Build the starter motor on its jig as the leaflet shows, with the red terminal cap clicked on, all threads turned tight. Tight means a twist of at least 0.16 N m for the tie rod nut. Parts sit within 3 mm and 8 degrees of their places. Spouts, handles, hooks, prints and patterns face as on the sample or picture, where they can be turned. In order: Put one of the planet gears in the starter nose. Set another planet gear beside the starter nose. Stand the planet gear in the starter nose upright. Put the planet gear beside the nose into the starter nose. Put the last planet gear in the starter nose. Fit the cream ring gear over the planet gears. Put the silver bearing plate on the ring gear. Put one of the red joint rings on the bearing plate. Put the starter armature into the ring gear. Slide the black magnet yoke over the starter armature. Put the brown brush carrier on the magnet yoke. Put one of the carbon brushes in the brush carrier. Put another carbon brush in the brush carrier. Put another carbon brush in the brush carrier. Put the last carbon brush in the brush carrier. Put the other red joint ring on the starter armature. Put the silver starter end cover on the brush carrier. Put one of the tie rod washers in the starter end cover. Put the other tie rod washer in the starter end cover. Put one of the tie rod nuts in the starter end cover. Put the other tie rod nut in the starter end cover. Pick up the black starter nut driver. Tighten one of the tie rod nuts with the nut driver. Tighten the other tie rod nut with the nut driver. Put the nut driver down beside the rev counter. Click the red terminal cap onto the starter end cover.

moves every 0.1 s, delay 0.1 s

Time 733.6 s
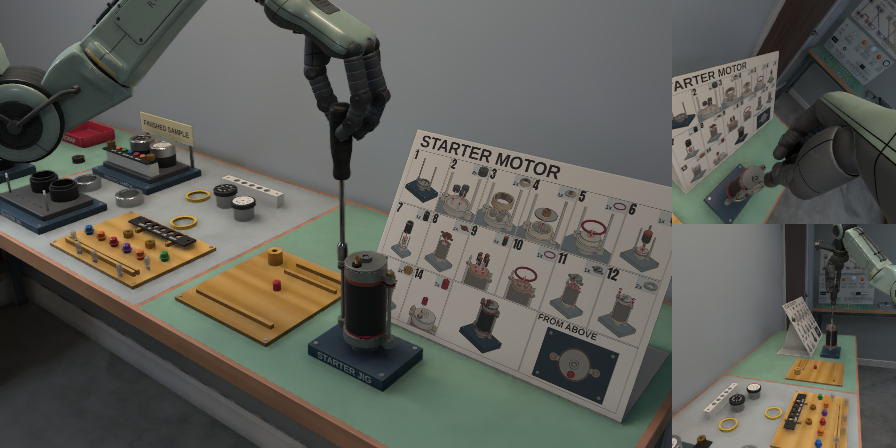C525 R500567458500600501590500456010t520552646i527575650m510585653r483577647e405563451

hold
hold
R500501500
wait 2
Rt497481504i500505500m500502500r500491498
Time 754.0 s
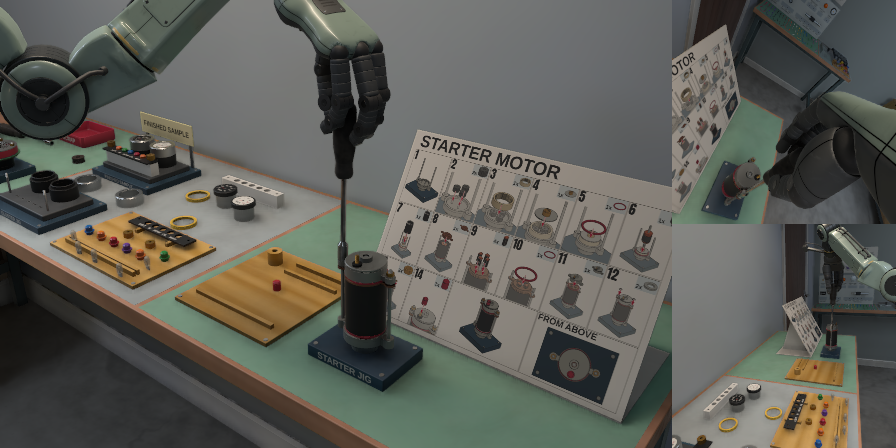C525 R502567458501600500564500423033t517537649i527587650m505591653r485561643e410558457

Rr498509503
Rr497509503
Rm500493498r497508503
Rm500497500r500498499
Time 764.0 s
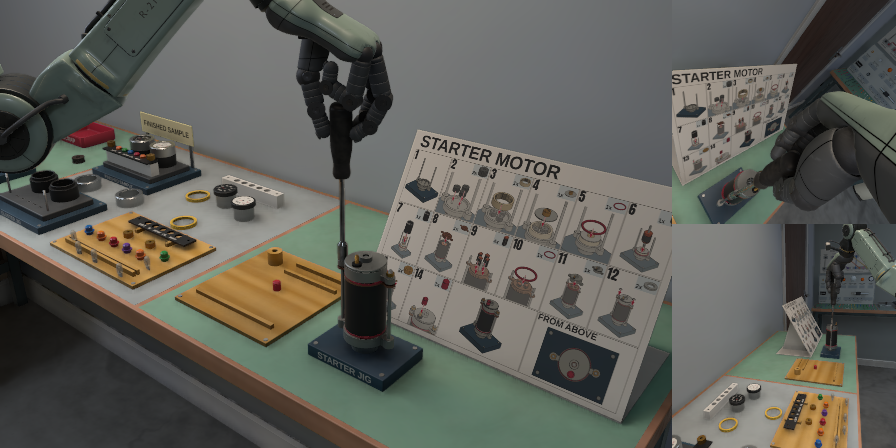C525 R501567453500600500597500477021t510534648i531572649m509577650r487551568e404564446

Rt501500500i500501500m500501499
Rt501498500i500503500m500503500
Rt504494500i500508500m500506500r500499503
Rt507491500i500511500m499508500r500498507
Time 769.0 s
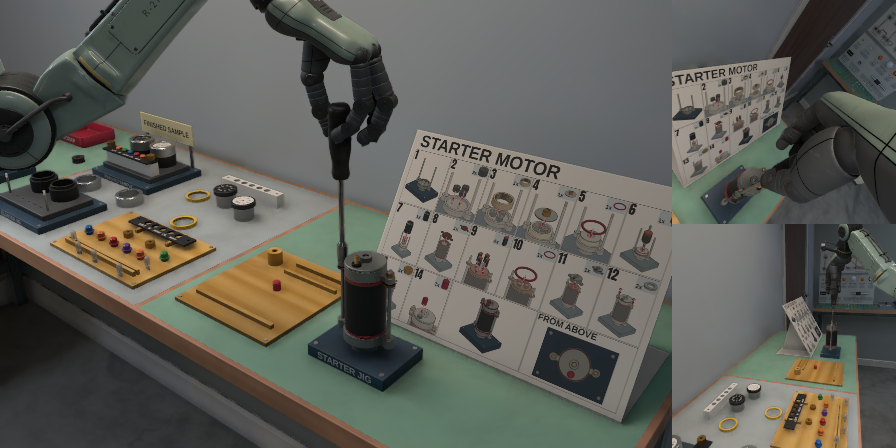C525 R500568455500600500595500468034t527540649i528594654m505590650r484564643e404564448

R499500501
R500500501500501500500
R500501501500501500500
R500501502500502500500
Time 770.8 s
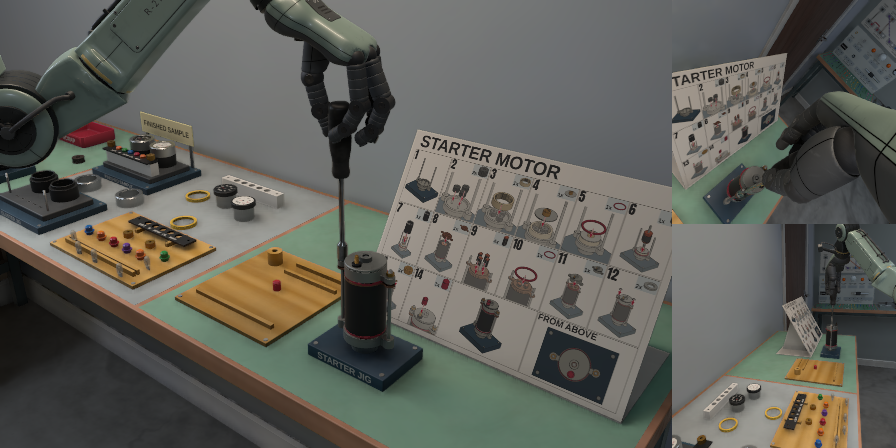C525 R500569457500600500593500463034t527540649i528594654m505590650r484564643e404564449

hold
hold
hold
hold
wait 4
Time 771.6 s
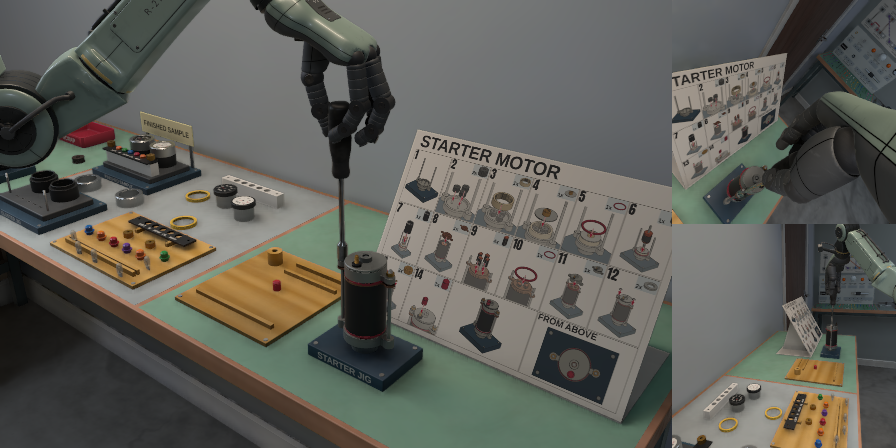C525 R500569457500600500593500463034t527540649i528594654m505590650r484564643e404564449

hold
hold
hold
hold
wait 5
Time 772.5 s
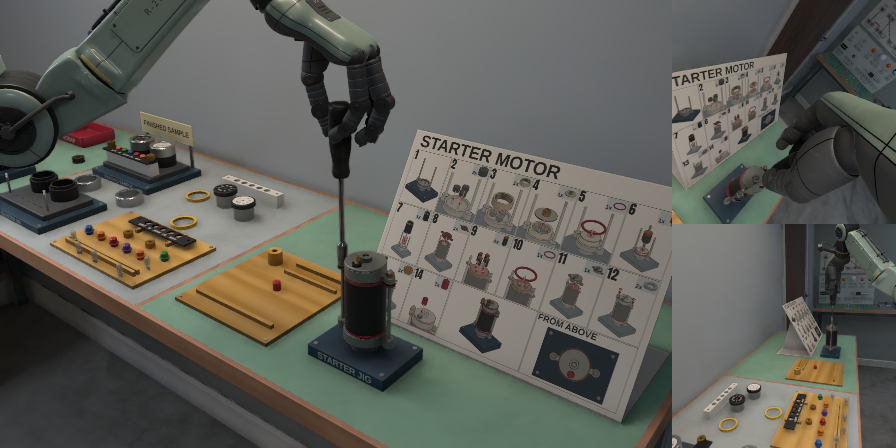C525 R500569457500600500593500463034t527540649i528594654m505590650r484564643e404564449

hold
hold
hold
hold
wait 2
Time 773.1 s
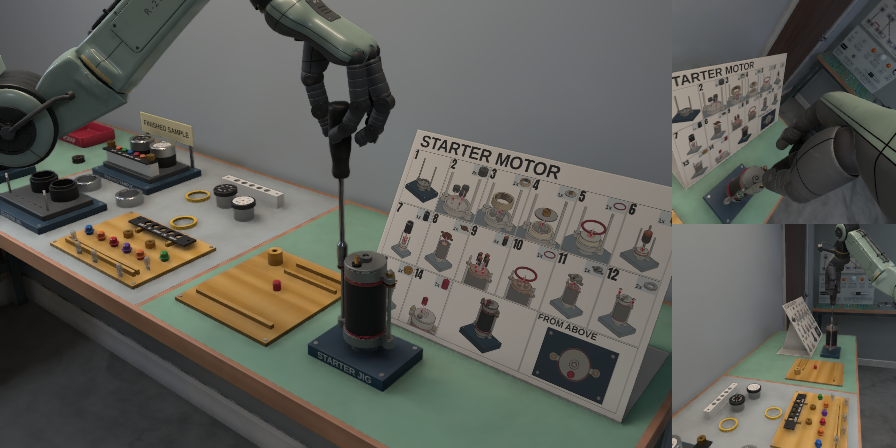C525 R500569457500600500593500463034t527540649i528594654m505590650r484564643e404564449

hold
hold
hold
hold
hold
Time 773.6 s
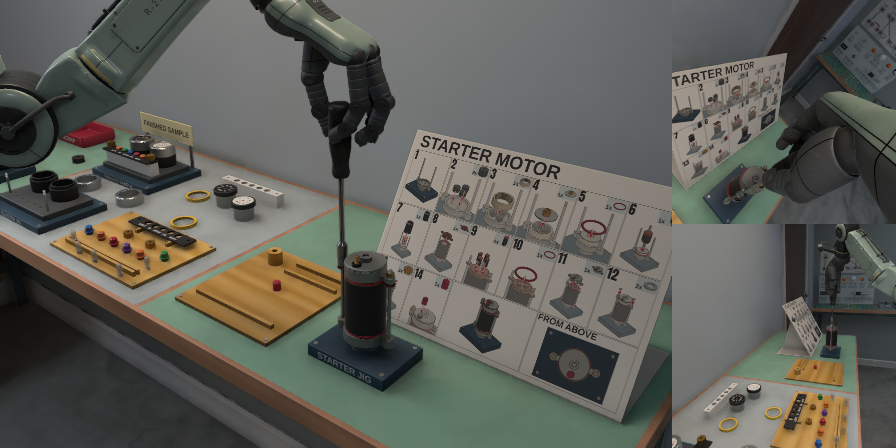C525 R500569457500600500593500463034t527540649i528594654m505590650r484564643e404564449

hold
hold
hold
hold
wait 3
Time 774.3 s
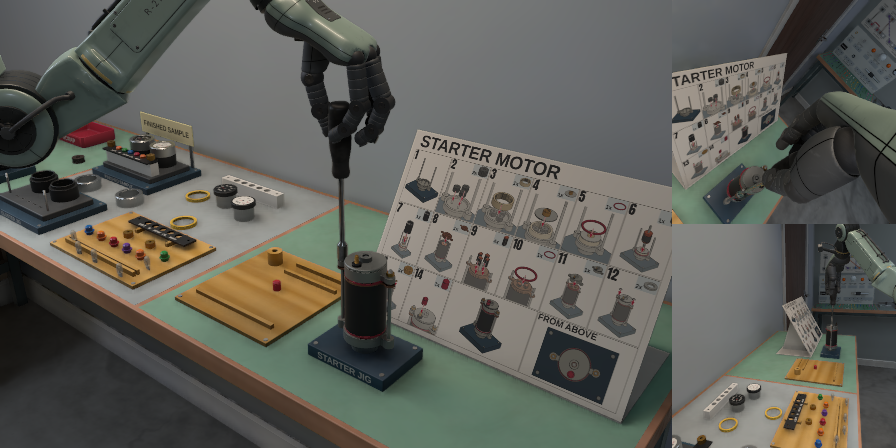C525 R500569457500600500593500463034t527540649i528594654m505590650r484564643e404564449

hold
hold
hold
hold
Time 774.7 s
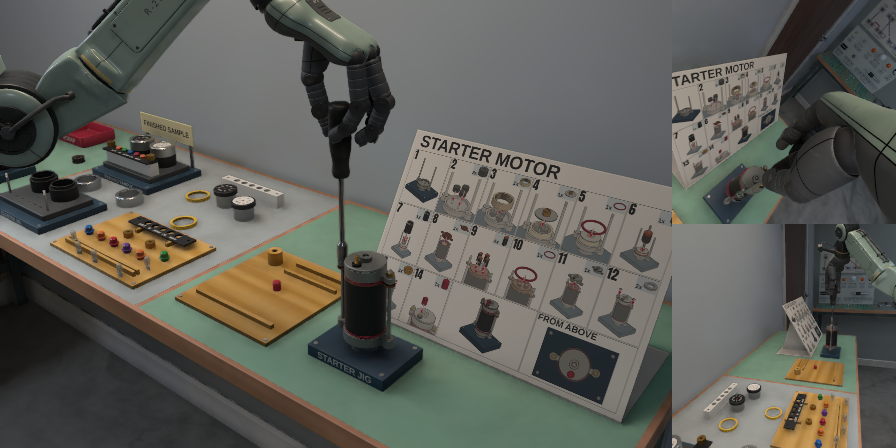C525 R500569457500600500593500463034t527540649i528594654m505590650r484564643e404564449

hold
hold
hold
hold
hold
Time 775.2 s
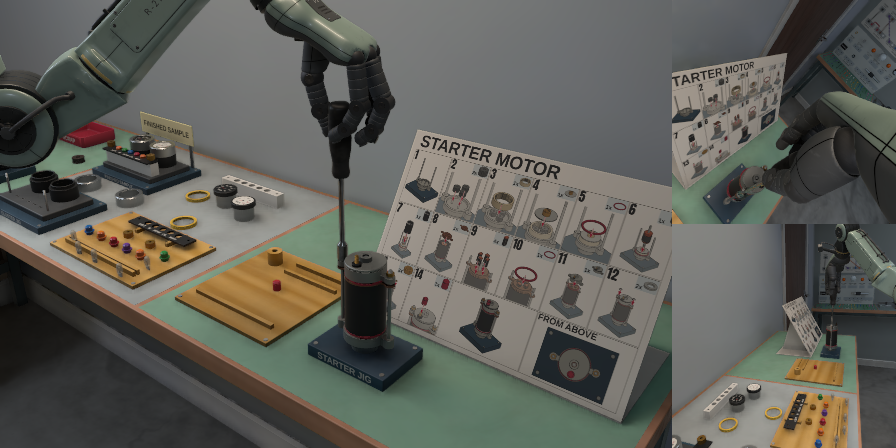C525 R500569457500600500593500463034t527540649i528594654m505590650r484564643e404564449

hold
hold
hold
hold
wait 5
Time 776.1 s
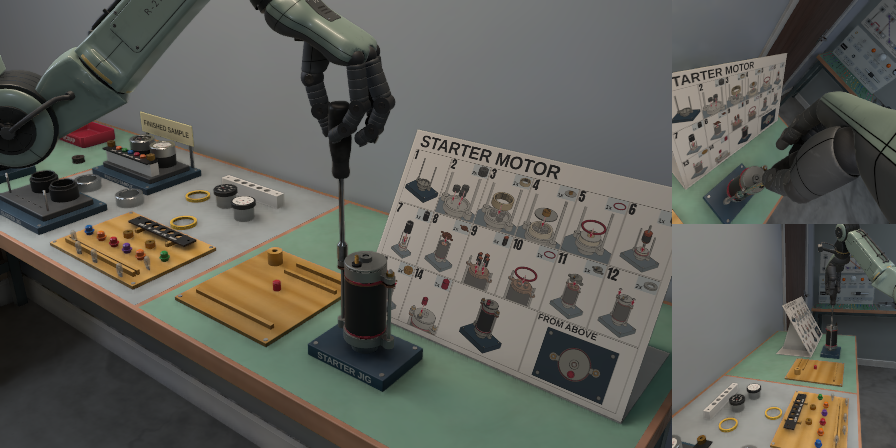C525 R500569457500600500593500463034t527540649i528594654m505590650r484564643e404564449

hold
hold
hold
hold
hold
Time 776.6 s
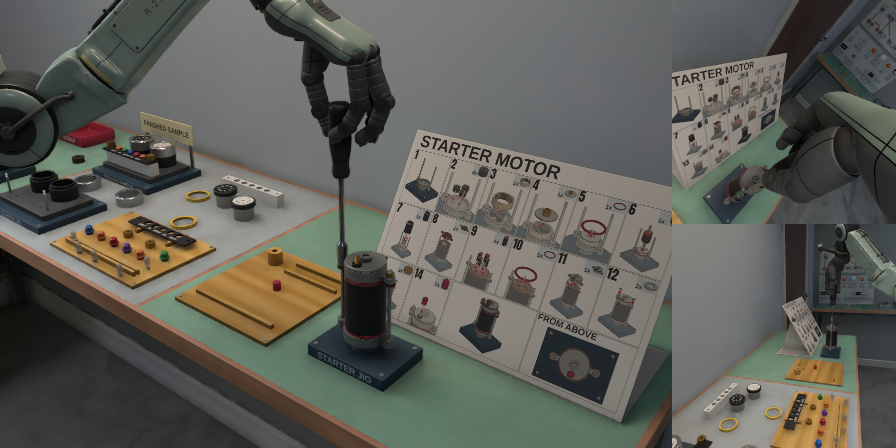C525 R500569457500600500593500463034t527540649i528594654m505590650r484564643e404564449

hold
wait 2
Rt493507499i500503499m500495499
Ri500489499
Rm500496500
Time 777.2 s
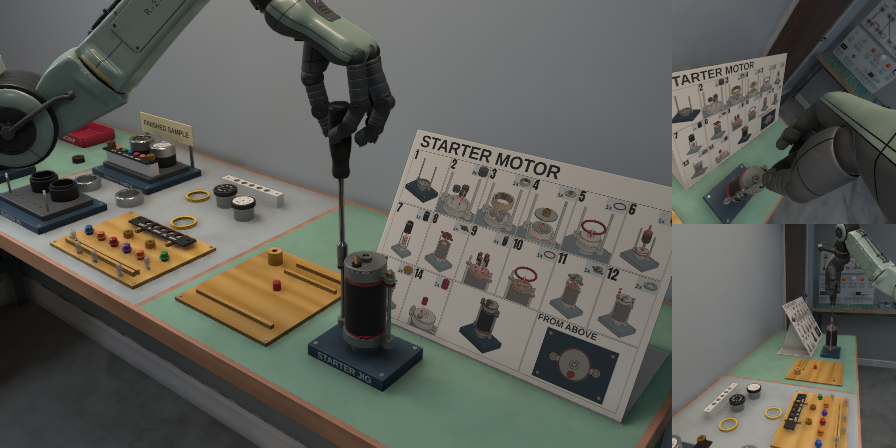C525 R500569457500600500593500463030t523543649i528595653m505588650r484564643e404564449

Rt494508499i500488499r500498500
Rt493512497i499492499m501498501r500497500
Rt492515495i499495499m501496500r501496499
Rt491513495i500496499m501494499r501494498
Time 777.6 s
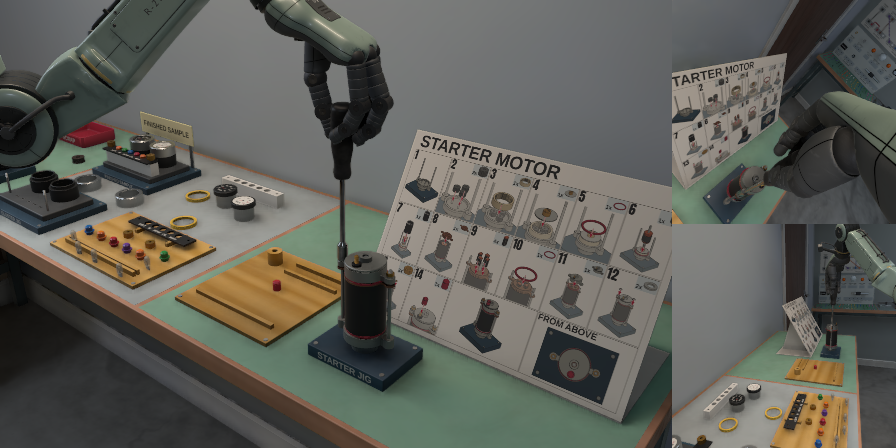C525 R500569457500600500593500463019t521546649i528581652m505587651r483565645e404564449

Rt490509496i500498499m501492498r502492497
Rt490506496i500498499m501490497r502490495
hold
hold
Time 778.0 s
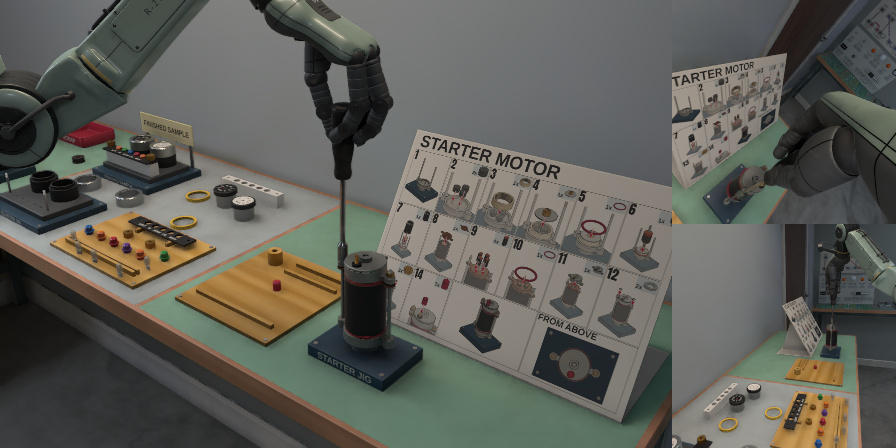C525 R500569457500600500593500463016t520546649i527577651m506586651r484564644e404564449

Rt500502500i500498499m499500500r500500499
Rt500504499m498501499r500501500
Rt499508498m497501499
R500496500t497510497
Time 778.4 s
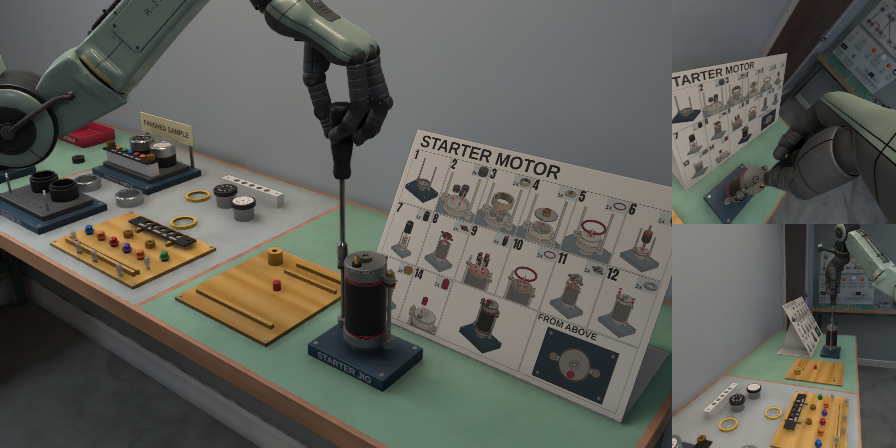C525 R500569457500600501593500463017t521545649i527575650m505586650r484564644e404564449

R500492500t496511497i500497499m499497499r500498500
R500489500t495511496i500496498m501494499r500497499
R500487500
R499487500
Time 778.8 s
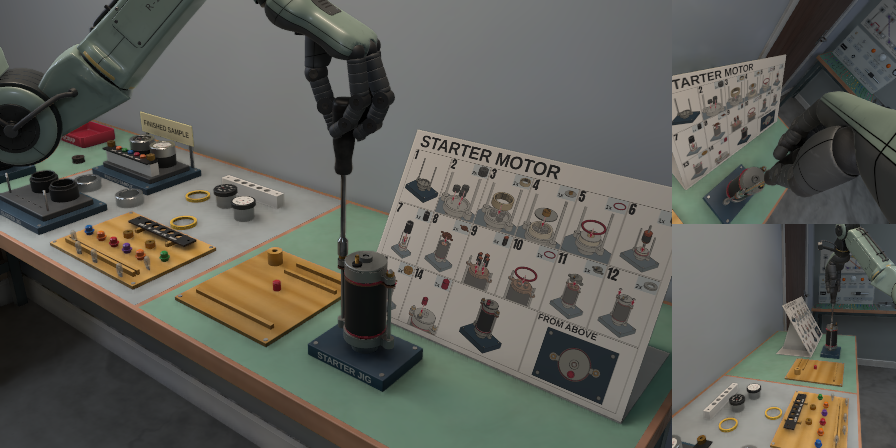C525 R500566457500600501593500463014t521549648i527575650m503588650r484565644e405563450

R499487500t498497501i500500501m502496500r501499499
R500492500t496494501i499498501m503494500r502498499
Rt495494501m503492499r502497499
R500500500t493497499m502492497r501496499
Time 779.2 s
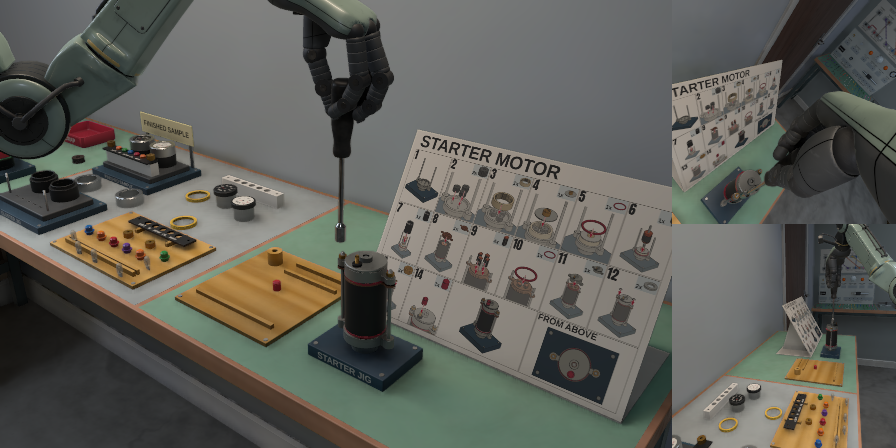C525 R500561457500600500593500463016t521544649i527573650m506586651r485564643e407561450

Rt494502498i499502500m500493497
Rt495507497i499504500m498495497r499500500
hold
hold
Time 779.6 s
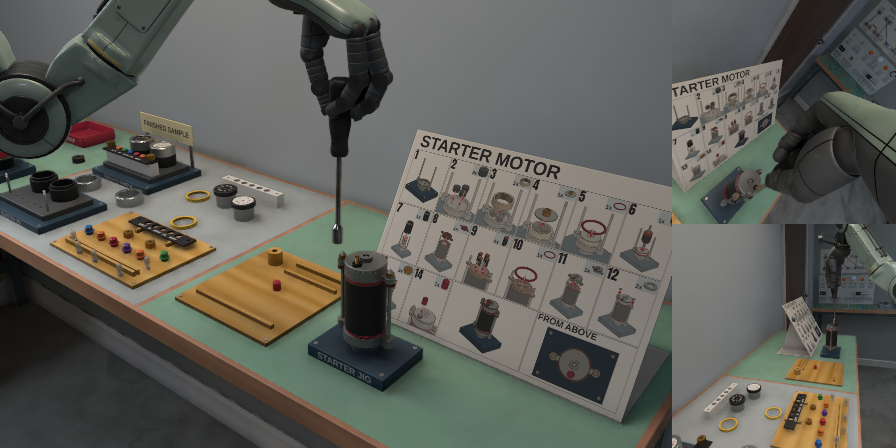C525 R500561457500600500593500463017t519543649i527573650m506584649r484561643e407561450

Rt502506500i501501500m500502501r500504501
Rt503509500i502500501m500503502r501506502
Rt503510499i503499500m500503502r501506502
Rt501511498i502496500m500500501r501504502
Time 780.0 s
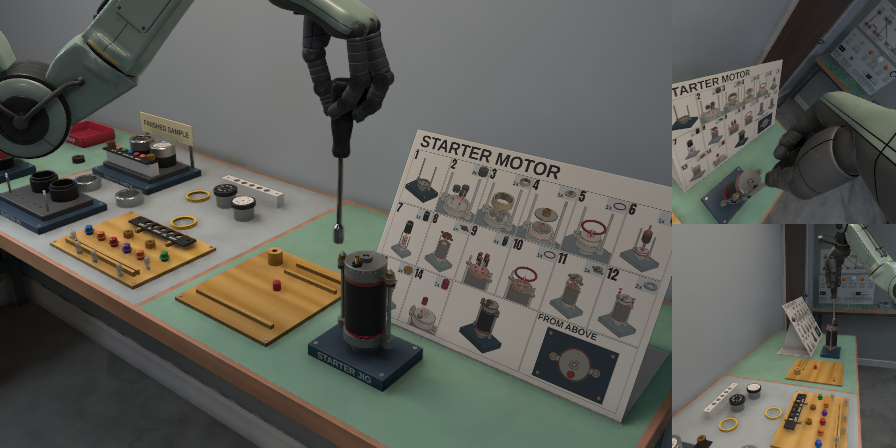C525 R500561457500600500593500463017t521547649i528577651m505588651r484565644e407561450

Rt499508497i500494498m500495499r500501501
Rt496501498i497493497m500492497r499497500
R497499503
R492499509501501500500
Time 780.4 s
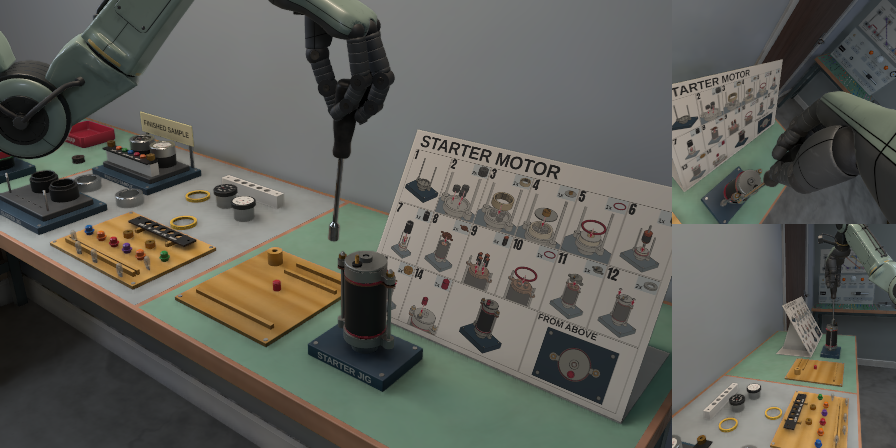C525 R500561457500600500593500463013t521549649i529574650m505589651r484566645e407561450

R485499517502501499500t499499500i499504502r501498498
R479498525503500498500t499499500
R476498531503500498500t499501500i500505502r501499498
R476501535504500499500t497503499i500505501
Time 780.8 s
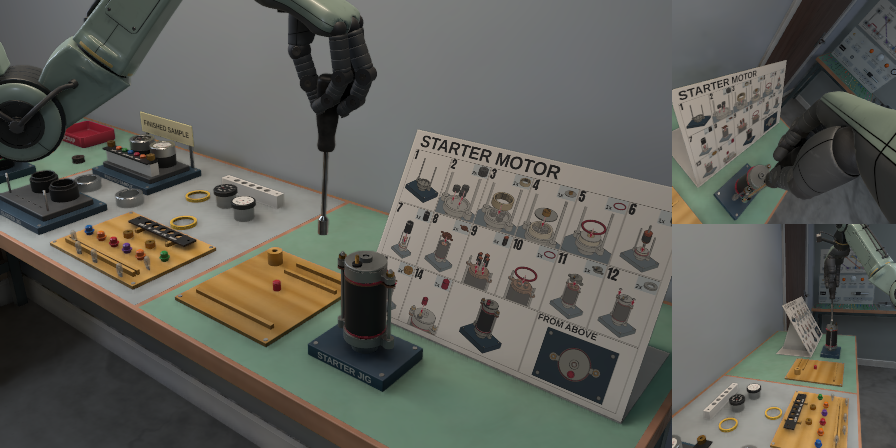C525 R494561464502600503593500462016t521546649i527574650m505587650r484562643e403563453

R480504538505500499500t497505498r500502501
R485508539505501499500t496507497i500501499r500503502
R488510541505501498500t499501500i500496499r499501502
R490511543505500498500t498501500i500495499
